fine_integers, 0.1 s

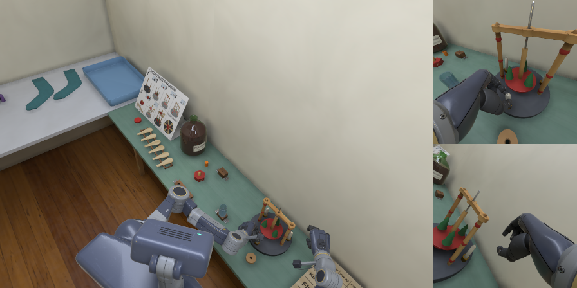R 579 -260 196, 50 28 -82, 72 39 58, 16, tips 15 25 124, 15 68 125, 7 43 74, -10 40 66, -22 39 59. L 500 -82 81, 30 -47 -83, -86 -51 -3, 3, tips 15 -33 124, 16 -57 126, 6 -45 63, -10 -42 56, -22 -42 51. Base. Camera -125 -198 1304, 58 36 -73, 58 -81 6
57897,-26012,19576,13995,23525,7503,1554,1465,2520,12440,1508,6833,12535,654,4315,7397,-1009,3992,6592,-2170,3948,5945,50042,-8151,8093,24067,-13798,7516,287,1521,-3279,12417,1590,-5664,12581,643,-4469,6333,-1039,-4220,5633,-2172,-4163,5124,0,0,0

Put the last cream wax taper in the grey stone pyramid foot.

57913,-26019,19565,13994,23528,7491,1529,1461,2532,12440,1511,6848,12510,648,4328,7421,-1012,3983,6591,-2179,3962,5898,50050,-8156,8082,24069,-13801,7513,22,1621,-3279,12417,1590,-5564,12581,636,-4407,6379,-1014,-4209,5642,-2113,-4113,5150,-15,1,0
